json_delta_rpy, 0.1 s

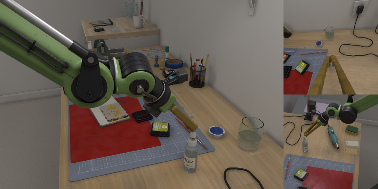R 641 591 939, 34 56 -76, 86 -51 1, 0. Camera 820 23 1349, -45 76 -47, 87 50 -2

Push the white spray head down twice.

{"arm": {"position": {"x": 0.9, "y": 1.9, "z": -4.3}}}
